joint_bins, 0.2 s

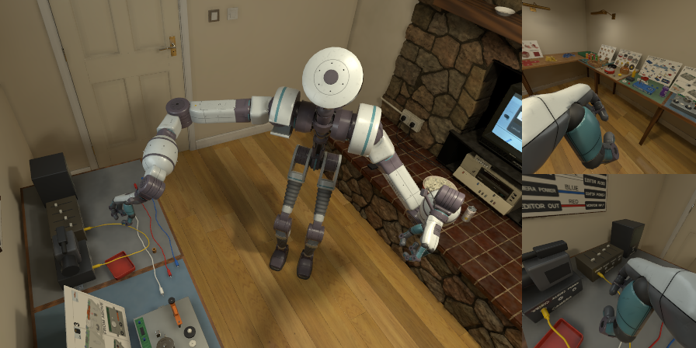R joints 89 78 -72 93 -138 85 -42, 697 -736 919, 41 -11 -90, -33 -94 -4, 14, tips 24 34 133, 26 83 135, 9 54 93. L joints 42 44 25 125 67 -97 46, 602 408 1117, 16 -56 -82, -96 -27 0, 14, tips 24 -34 133, 26 -83 135, 8 -54 93. Torso joints 440. Base. Camera 1554 66 2218, -72 -16 -68, -29 96 7

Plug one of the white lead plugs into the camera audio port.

126 123 125 135 121 116 121 29 128 128 128 128 128 128 128 128 128 128 128 128 128 128 128 128 30 128 128 128 128 128 128 128 128 128 128 128 128 128
